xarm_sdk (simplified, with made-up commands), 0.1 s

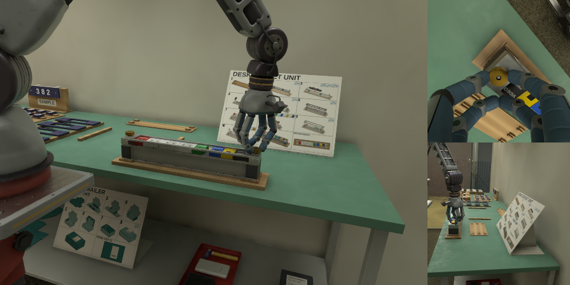R 640 -422 99, 5 5 -100, -72 69 0, 20, tips 18 -18 146, 18 18 147, -18 6 142, -18 -6 142. Base. Camera -63 -524 322, 91 27 -30, 30 -95 4
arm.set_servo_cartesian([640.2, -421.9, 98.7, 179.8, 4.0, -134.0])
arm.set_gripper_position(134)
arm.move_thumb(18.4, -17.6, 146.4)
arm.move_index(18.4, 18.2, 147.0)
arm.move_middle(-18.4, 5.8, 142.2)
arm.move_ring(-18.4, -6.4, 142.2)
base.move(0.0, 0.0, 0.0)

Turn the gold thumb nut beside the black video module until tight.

arm.set_servo_cartesian([637.4, -419.5, 98.7, 180.2, 3.7, -124.5])
arm.set_gripper_position(137)
arm.move_index(18.4, 18.8, 146.9)
arm.move_middle(-18.4, 6.2, 141.9)
arm.move_ring(-18.4, -7.0, 142.0)
base.move(0.0, -0.2, 0.0)
